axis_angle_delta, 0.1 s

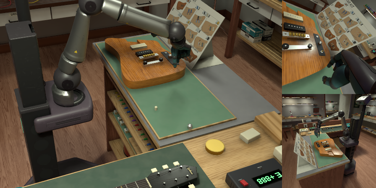R 554 -61 978, 0 0 -100, 71 71 0, 17, tips 15 25 124, 15 69 126, 6 44 74, -9 40 66, -21 39 59. Base. Camera -184 -1321 1831, 33 74 -58, 92 -39 2

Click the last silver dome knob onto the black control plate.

position: -2.5 -8.0 -0.7; rotation: -0.20 0.23 0.95 0.4; gripper: 1.7; thumb: 0.0 -0.1 0.0; index: 0.0 0.0 0.0; middle: 0.0 0.0 -0.1; ring: 0.0 0.0 0.0; little: 0.0 0.0 -0.1
base: 0.0 0.0 0.0
